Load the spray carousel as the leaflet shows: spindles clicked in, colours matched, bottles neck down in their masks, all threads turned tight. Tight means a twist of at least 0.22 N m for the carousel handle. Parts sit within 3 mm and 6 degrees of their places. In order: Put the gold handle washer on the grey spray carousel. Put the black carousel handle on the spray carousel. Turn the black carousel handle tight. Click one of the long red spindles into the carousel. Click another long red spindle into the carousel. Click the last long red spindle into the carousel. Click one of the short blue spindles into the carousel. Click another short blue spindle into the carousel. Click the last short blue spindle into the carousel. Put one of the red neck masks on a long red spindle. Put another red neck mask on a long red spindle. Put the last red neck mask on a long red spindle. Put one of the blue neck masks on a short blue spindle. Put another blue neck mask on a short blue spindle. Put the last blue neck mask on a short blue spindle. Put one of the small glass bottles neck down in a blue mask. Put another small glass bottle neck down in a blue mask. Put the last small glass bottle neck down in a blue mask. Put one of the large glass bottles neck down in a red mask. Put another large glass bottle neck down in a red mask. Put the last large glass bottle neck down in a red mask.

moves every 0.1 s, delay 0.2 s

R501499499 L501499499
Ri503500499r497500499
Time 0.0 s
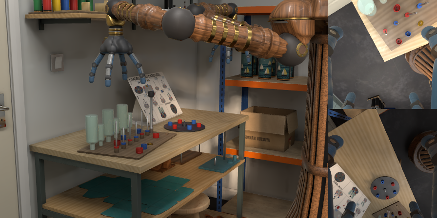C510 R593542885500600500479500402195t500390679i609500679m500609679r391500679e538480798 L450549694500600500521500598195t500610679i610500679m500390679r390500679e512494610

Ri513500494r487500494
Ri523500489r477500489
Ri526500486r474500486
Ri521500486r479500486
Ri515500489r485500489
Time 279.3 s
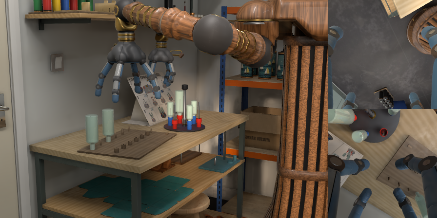C510 R489568813496600501443499418077t500451679i549500679m500549679r451500679e579500869 L467554627500600500527500596195t500610679i610500679m500390679r390500679e533502548

R467509460500502501500e451504478
R466509460500502501500e453504476
R465508461499502501500e453507473
R465508461499502500500e455507471
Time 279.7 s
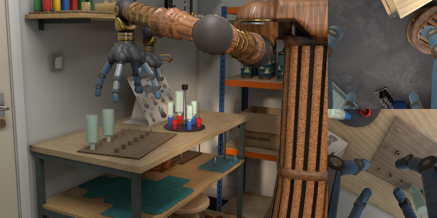C510 R474573795497600502440499420077t500451679i549500679m500549679r451500679e558501859 L467554627500600500527500596195t500610679i610500679m500390679r390500679e533502548

R466508462500502500500e456507468
R465507462500502500500e457507465
R465506462499502500500e459508463
R465507462499503501500e462509462
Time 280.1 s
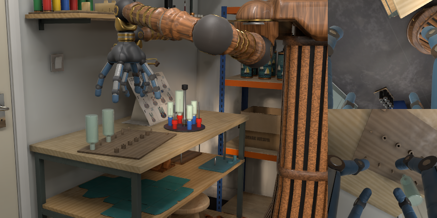C510 R458576777498600501438500422077t500451679i549500679m500549679r451500679e538504845 L467554627500600500527500596195t500610679i610500679m500390679r390500679e533502548

R465507462500503501500e464508459
R466505463500502500500e466506456
R469504466499502500500e471508459
R474504472e476508464
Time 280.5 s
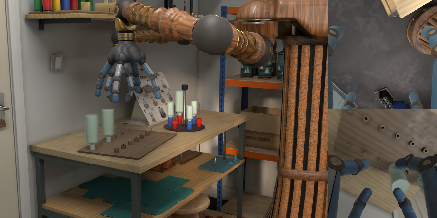C510 R442580760500600501434501425077t500451679i549500679m500549679r451500679e523506827 L467554627500600500527500596195t500610679i610500679m500390679r390500679e533502548

R482502481e484506474
R489501489500501501500e490504482
R496500496e495501490
hold
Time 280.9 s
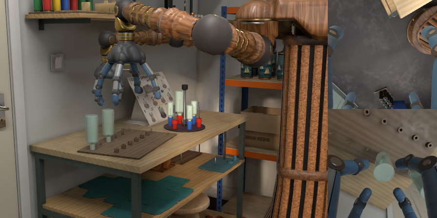C510 R433581750501600500433501426077t500451679i549500679m500549679r451500679e515508815 L467554627500600500527500596195t500610679i610500679m500390679r390500679e533501548

hold
R501498501
hold
hold
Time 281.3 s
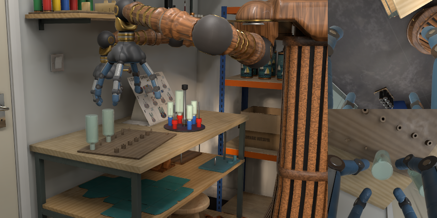C510 R433581750500600500433500426077t500451679i549500679m500549679r451500679e515508815 L467554627500600500527500596195t500610679i610500679m500390679r390500679e533502548

hold
R502499502
hold
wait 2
R501502500
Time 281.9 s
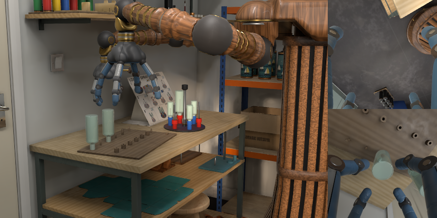C510 R433581750500600500433500426077t500451679i549500679m500549679r451500679e515508815 L467554627500600500527500596195t500610679i610500679m500390679r390500679e533502548

R501505500
R501510501
R502513501e498507498
R502517501e498507497
R502519501
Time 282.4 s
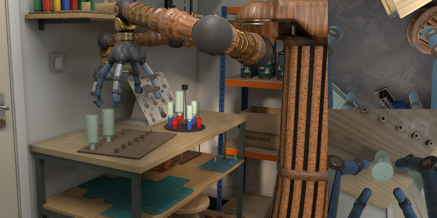C510 R433585750500600500433500426077t500451679i549500679m500549679r451500679e515510815 L467554627500600500527500596195t500610679i610500679m500390679r390500679e533501548

R502519501
R501512500
R501508501
R501503501
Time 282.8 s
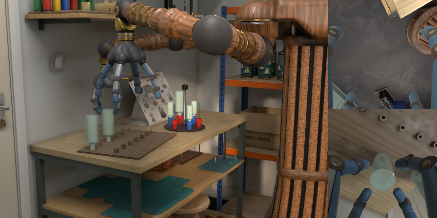C510 R433593750500600500433500426077t500451679i549500679m500549679r451500679e515514815 L467554627500600500527500596195t500610679i610500679m500390679r390500679e533502548

hold
R502500500
hold
hold
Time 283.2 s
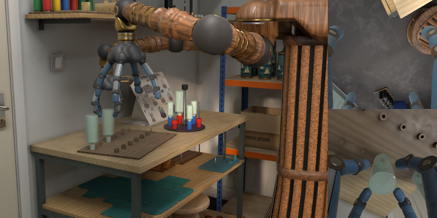C510 R433594750500600500433500426077t500451679i549500679m500549679r451500679e515515815 L467554627500600500527500596195t500610679i610500679m500390679r390500679e533502548

Rt500503500i496500500m500497500r502500500
Rt500509500i491500500m500491500r508500500
Rt500513500i487500500m500488500r512500500
Rt500513500i487500500m500488500r512500500
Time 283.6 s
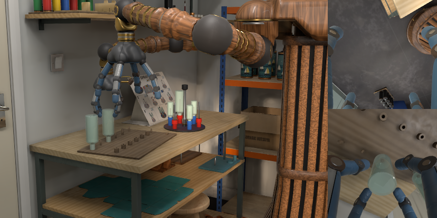C510 R433594750500600500433500426071t500455679i546500679m500546679r454500679e515515815 L467554627500600500527500596195t500610679i610500679m500390679r390500679e533502548

Ri488500500m500488500r512500500
Rt500506500i494500500m500494500r505500500
R501500501t500503499i496500498m500496498r502500499
Rt500507496i490500495m500491495r508500496
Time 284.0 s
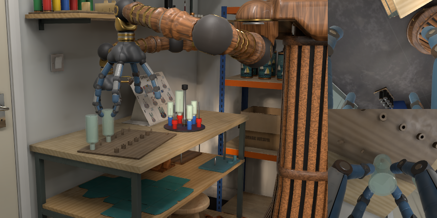C510 R433594750500600500433500426051t500465680i535500681m500536680r464500680e515515815 L467554627500600500527500596195t500610679i610500679m500390679r390500679e533502548

Rt500511495i485500493m500485493r514500494
Rt500512495i483500493m500483493r515500494
Ri484500493r515500494
hold
Rm501484493
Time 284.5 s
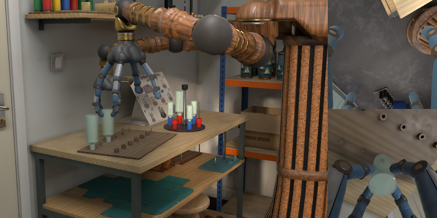C510 R433595750500600500433500426049t500466679i534500679m500536679r465500679e515515815 L467554627500600500527500596195t500610679i610500679m500390679r390500679e533502548

R502500501
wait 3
R501496500
R501491500
R502482501
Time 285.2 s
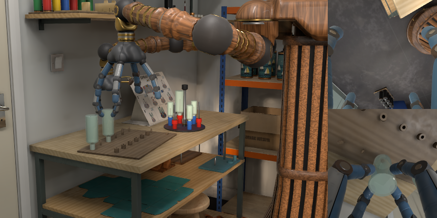C510 R433594750500600500433500426049t500466679i534500679m500536679r465500679e515515815 L467554627500600500527500596195t500610679i610500679m500390679r390500679e533502548

R505475503
R511470507e505484507
R519471511
R529475518499501500500
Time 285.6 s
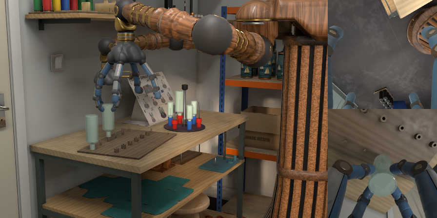C510 R435585751500600500433500426049t500466679i534500679m500535679r465500679e516510817 L467554626500600500527500596195t500610679i610500679m500390679r390500679e533502548

R538478523
R543482527500501499500e526489535
R545483528500501499500e529488535
R546484528500502499500e531490534
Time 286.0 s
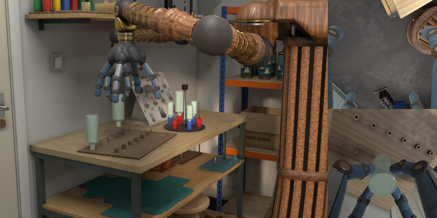C510 R449576760499600500432499427049t500466679i534500679m500535679r465500679e527504832 L467553627500600500527500596195t500610679i610500679m500390679r390500679e533502548

R546486528e533490532
R546485529
R546485530500501498500
R546486530e538495528
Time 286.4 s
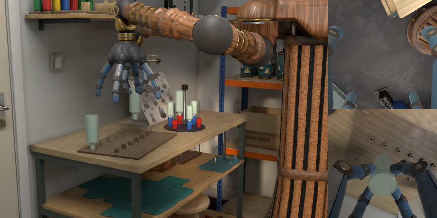C510 R469570773499600500431499428049t500466679i534500679m500535679r465500679e543499848 L467554627500600500527500596195t500610679i610500679m500390679r390500679e533502548

R546486529499501499500e541493526
R546486529499502499500e544493525
R546486530e545494523
R546486530e547495521
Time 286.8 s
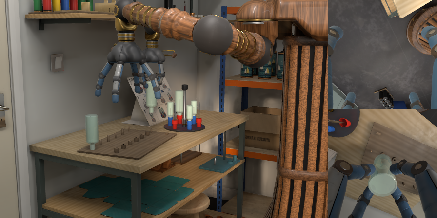C510 R488564785499600500429499429049t500466679i534500679m500535679r465500679e562496860 L467554627500600500527500596195t500610679i610500679m500390679r390500679e533502548

R545487530500501499500e548496518
R545487530i485499493m502485494r515501493e550498516
R545487531500501498500e551499514
R545488532500502498500e554500512
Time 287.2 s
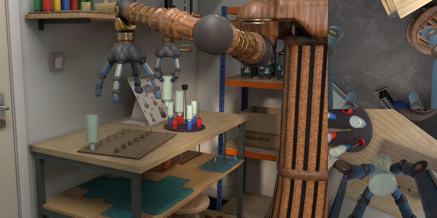C510 R507558798498600500428499430049t500466679i534500679m500535679r465500679e585494869 L467554627500600500527500596195t500610679i610500679m500390679r390500679e533502548

R544489532e556501509
R544492533500501499500e557505506
R543494535e557509503
R541497536500501499500e556511500
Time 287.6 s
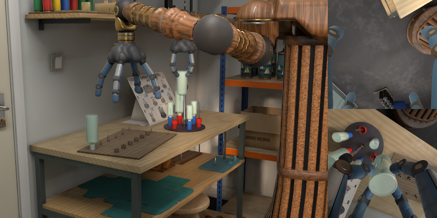C510 R526554812499600500427499432049t500466679i535499679m501536679r465501678e611495874 L467554627500600500527500596195t500610679i610500679m500390679r390500679e533502548

R538499535500501499500e553510497
R532503529i484500493m500485494r514499494e543512496
R524506522500501499500e534512497
R515508514e519510498
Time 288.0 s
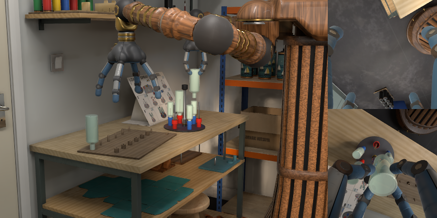C510 R542554827499600500426499432049t500466679i535499679m501535679r465501678e635500873 L467553627500600500527500596195t500610679i610500679m500390679r390500679e533502548

R508507507e508505499
R503504502501500500500
hold
hold
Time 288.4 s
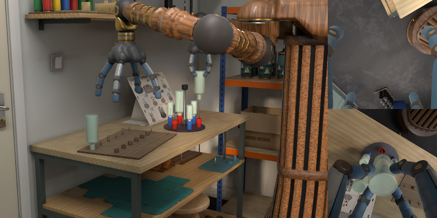C510 R546557831500600500426499433049t500466679i535499679m501535679r465500678e641504872 L467554627500600500527500596195t500610679i610500679m500390679r390500679e533502548

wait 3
R501499499
hold
R501499499
hold
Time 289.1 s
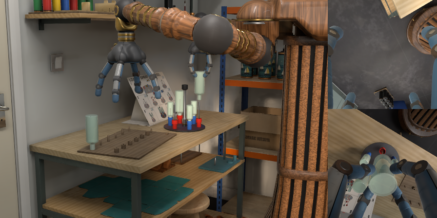C510 R546557831500600500426500433049t500466679i535499679m501535679r465500678e641503872 L467553627500600500527500596195t500610679i610500679m500390679r390500679e533502548

hold
R501500500
R500501500
R500504500
R500506500
R501511500
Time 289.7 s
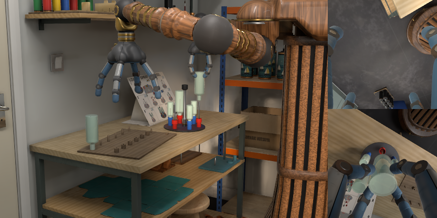C510 R546559831500600500426500433049t500466679i535499679m501535679r465500678e641504872 L467553627500600500527500596195t500610679i610500679m500390679r390500679e533502548

R501516500
R502521499
R502526499e500514501
R501530500e500516501
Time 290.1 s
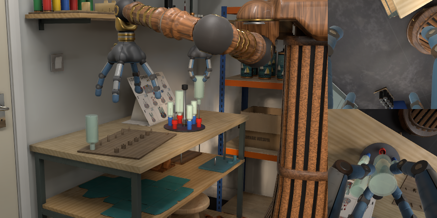C510 R546566831500600500426500433049t500466679i535500679m501535679r465500678e641509873 L467553627500600500527500596195t500610679i610500679m500390679r390500679e533502548

R501531500e500518501 Le498501501
R501529499e500518501
R501525499e500516500
R501519499e499513500
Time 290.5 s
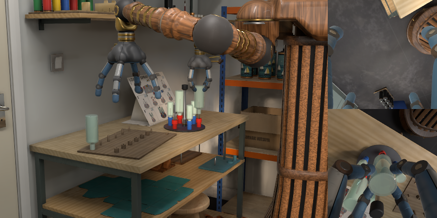C510 R546580831500600500426500433049t500466679i535500679m501535679r465500678e641517873 L467553627500600500527500596195t500610679i610500679m500390679r390500679e533502548

R502513500e500507500
R502507500
R501503499
R500500499
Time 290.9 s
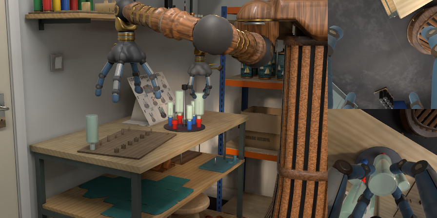C510 R546587831500600500426500433049t500466679i535500679m501535679r465500678e642521873 L467554627500600500527500596195t500610679i610500679m500390679r390500679e533503548

hold
hold
Rt500509496i488501495m500488496r510499496
Rt500503499i496500499m500496499r504500499
R501499500t500499500i501500500m500501500r499500500
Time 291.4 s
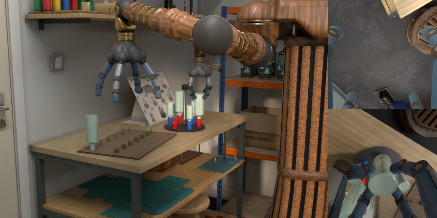C510 R546587831500600500426500433049t500466679i535500679m501535679r465500678e642521873 L467554627500600500527500596195t500610679i610500679m500390679r390500679e533502548

R501498500t500498500i501500500r499500500
R501495500t500498500i502500500m500502500r498500500
R501490500t500498500i502500500
R501482500t500494500i506500500m500505500r495500500
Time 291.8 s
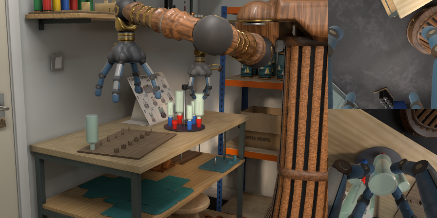C510 R546586831500600500426500433053t500464679i536500680m500537679r463500679e642520873 L467554627500600500527500596195t500610679i610500679m500390679r390500679e533502548

R501475499t500490500i509500500m500509500r490500500
R500467498i508500499m500507499r492500500
R497462497e490475501
R491465492500501500500
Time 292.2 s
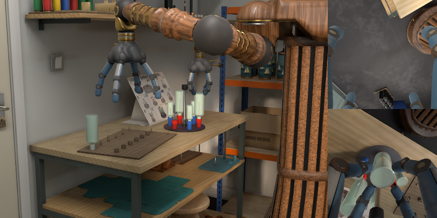C510 R546578831499600500426500433068t500456679i543500680m500544679r457500679e641515873 L467553627500600500527500596195t500610679i610500679m500390679r390500679e533502548

R483472485t500500499m500501500
R473482477499502499500
R465491471499502499500e444484505
R461497467500502500500
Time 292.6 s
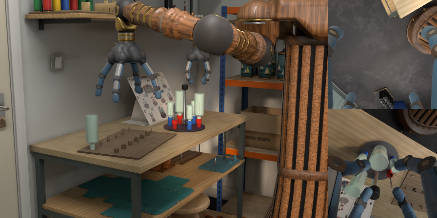C510 R540564826499600500425500434072t500454679i546500679m500546678r454500679e629505874 L467554627500600500527500596195t500610679i610500679m500390679r390500679e532502548

R460499466500502501500
R460500465499503501500
R461502465499503501500e441493492
R461504464500503501500
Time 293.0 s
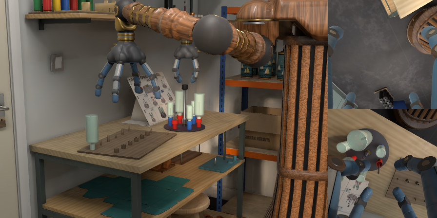C510 R523563812501600500423500437072t500454679i546500679m500546679r454500679e602501874 L467554627500600500527500596195t500610679i610500679m500390679r390500679e533502548

R462505464500504501500
R461506464500504501500
R462506465500504501500e446500480
R462506465500504501500e449500478
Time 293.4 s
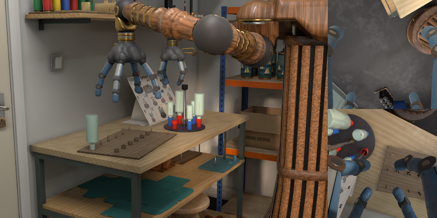C510 R505565796501600500419501441072t500454679i546500679m500546679r454500679e576499867 L467554627500600500527500596195t500610679i610500679m500390679r390500679e533502548

R462507465500504501500e450502475
R462507465499504501500e453503473
R462507465499504502500e456502471
R462507465500504502500
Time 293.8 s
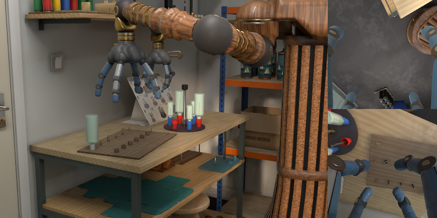C510 R488568780501600500416501447072t500454679i546500679m500546679r454500679e554498856 L467554627500600500527500596195t500610679i610500679m500390679r390500679e533502548

R462506465500505502500
R462507465500505501500
R462507465500505501500e463505463
R462507466500505502500e465504461
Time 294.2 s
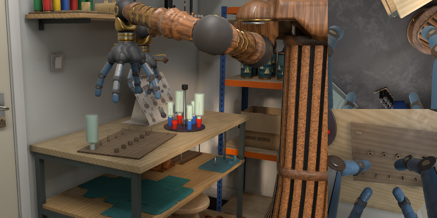C510 R470571763501600500412501453073t500454679i546500679m500546679r454500679e535501841 L467554626500600500527500596195t500610679i610500679m500390679r390500679e533502548

R462506466500504502500e468508461
R462507466499504502500e469508458
R461508466500505502500e471507455
R461507466500504502500e472508452
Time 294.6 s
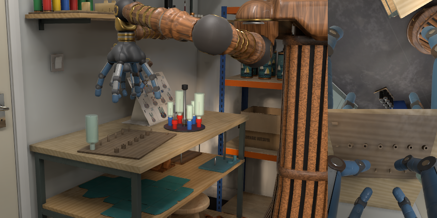C510 R453574747501600500409501459073t500454679i546500679m500546679r454500679e521503823 L467554626500600500527500596195t500610679i610500679m500390679r390500679e533502548

R462507465500504502500e475510451
R463507465500504502500e477511448
R463507466500503501500e480509444
R467506470500502501500
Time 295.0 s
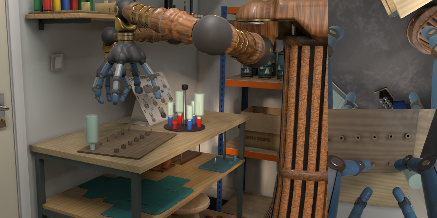C510 R436578731501600500406501465073t500454679i546500679m500546679r454500679e509506801 L467554626500600500527500596195t500610679i610500679m500390679r390500679e533502548

R472505475500502502500
R480504483
R488502491500501502500
R495500498
